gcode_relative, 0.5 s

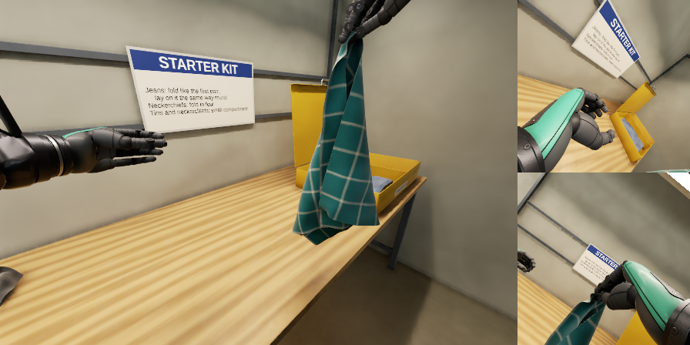R 570 -74 1420, 35 61 -71, 37 61 70, 0, tips 14 43 124, 25 48 125, 4 49 127, -13 47 122, -28 49 110. L 495 281 1250, 64 -76 -14, -76 -65 0, 36, tips 15 -21 124, 21 -72 125, 4 -72 125, -13 -73 122, -28 -74 110. Base. Head 10 12. Camera 161 16 1317, 92 17 -35, 17 -99 -3

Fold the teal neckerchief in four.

T1 G91 G1 X0.0 Y1.9 Z0.2 A-0.1 B0.0 C16.2 S0.0
T2 G91 G1 X0.0 Y0.0 Z0.0 A0.0 B0.0 C0.0 S36.1
